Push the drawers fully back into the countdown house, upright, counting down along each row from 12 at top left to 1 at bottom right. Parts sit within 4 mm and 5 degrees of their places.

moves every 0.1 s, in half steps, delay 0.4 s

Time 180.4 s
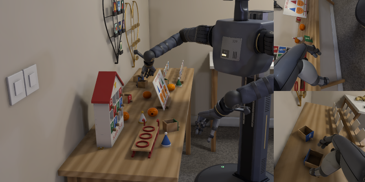C517 R505650824462591519545500589072t515503625i524590626m506590625r490540566l478539559e576583830 L566659598460591485534500406072t515497624i524410626m506410626r490460566l479461559e662581577

R500508500t500504500i500496500m500495500
Rt500504500i500495500m500495500
Rt500504500m500495500
Rt500504500i500495500m500495500
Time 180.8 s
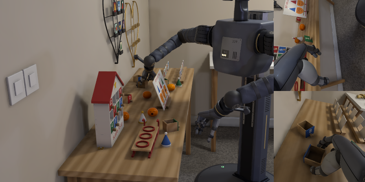C517 R505659824462591519545500589059t515509625i524584626m506583625r490540566l478539559e574584829 L566659599461591485534500406072t515497624i524410626m506410626r490460566l479461559e662581577

Rt500504500i500495500m500495500
Rt500499500i500494500m501500500
Rt500500499i500499500m500499500
Rt500508499i500498499m500496499r500500499
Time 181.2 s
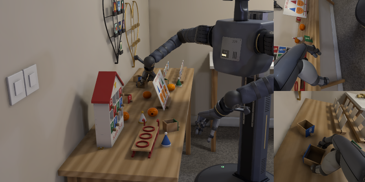C517 R505659824462591519545500589050t515513625i523579626m506577625r490540566l478539559e573584829 L566659598461591485534500406072t515497624i524410626m506410626r490460566l479461559e662581577

R499496498t501516498i500495499m500493498r500500497l501500498
R499480496500498500500t501520497i499492498m500491497
R498462492500494500500t501518498r500500497l501501497
R494442479500484500500t501518497i499491498m499490497r500500497
